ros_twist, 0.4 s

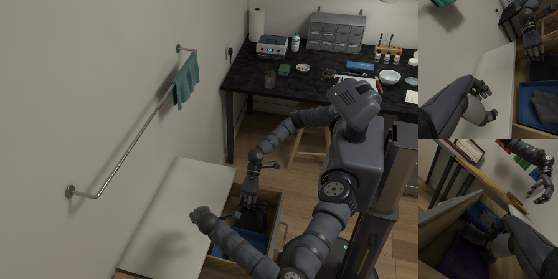R 393 41 87, -3 33 -94, -9 94 33, 2, tips 16 44 122, 21 62 127, 3 60 127, -12 50 122, -27 53 110. L 506 312 257, 5 -7 -100, -58 81 -9, 34, tips 15 -23 124, 21 -71 126, 4 -71 125, -13 -72 122, -28 -74 109. Base. Camera 159 1063 1458, 28 -68 -68, -94 -33 -6

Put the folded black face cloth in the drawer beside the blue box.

right_twist: {linear: {x: -0.001, y: -0.063, z: -0.029}, angular: {x: -0.49, y: -0.05, z: 0.05}}
right_gripper: {position: 0.000}
right_thumb: {thumb_x: 0.000, thumb_y: 0.000, thumb_z: 0.000}
right_index: {index_x: 0.000, index_y: 0.000, index_z: 0.000}
right_middle: {middle_x: 0.000, middle_y: 0.000, middle_z: 0.000}
right_ring: {ring_x: 0.000, ring_y: 0.000, ring_z: 0.000}
right_little: {little_x: 0.000, little_y: 0.000, little_z: 0.000}
left_twist: {linear: {x: 0.000, y: 0.000, z: 0.000}, angular: {x: 0.00, y: 0.00, z: 0.00}}
left_gripper: {position: 0.034}
left_thumb: {thumb_x: 0.000, thumb_y: 0.000, thumb_z: 0.000}
left_index: {index_x: 0.000, index_y: 0.000, index_z: 0.000}
left_middle: {middle_x: 0.000, middle_y: 0.000, middle_z: 0.000}
left_ring: {ring_x: 0.000, ring_y: 0.000, ring_z: 0.000}
left_little: {little_x: 0.000, little_y: 0.000, little_z: 0.000}
cmd_vel: {linear: {x: 0.000, y: 0.000}, angular: {z: 0.000}}
